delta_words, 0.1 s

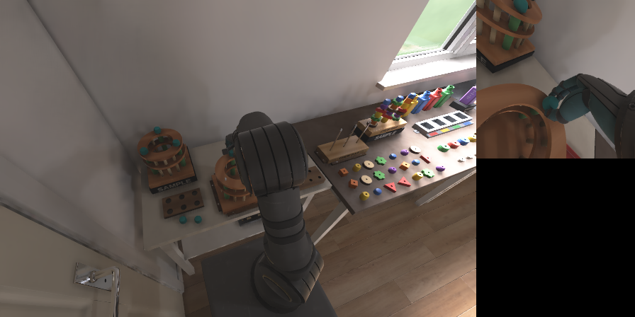R -22 574 516, 0 100 -2, -41 2 91, 19, tips 11 24 104, 20 56 106, 5 55 105. Base. Camera 743, 0 76 64, 100 0 0

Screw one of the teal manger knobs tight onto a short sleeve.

R left 1 down 1 tipaway 1 cw 27 close 15t503510497i499492498m500497500 B500500500
